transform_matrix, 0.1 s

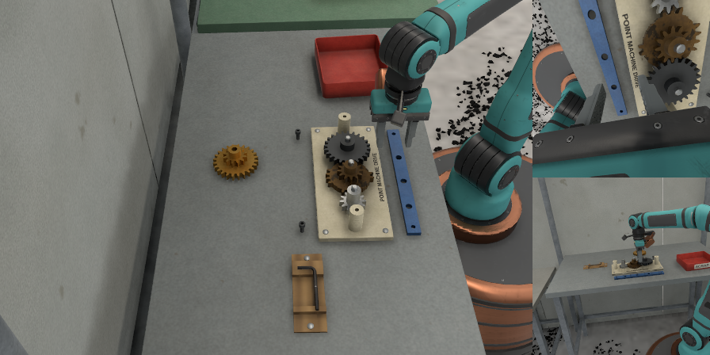R 353 276 107, 0 0 -100, 99 13 0, 48. Camera 469 1198 971, 11 -67 -73, -99 -13 -4
matrix: -0.127 0.992 -0.003 0.353 0.992 0.127 0.003 0.276 0.003 -0.002 -1.000 0.107; gripper: 0.048

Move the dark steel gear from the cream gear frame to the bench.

matrix: -0.127 0.992 -0.001 0.416 0.992 0.127 0.000 0.253 0.000 -0.001 -1.000 0.109
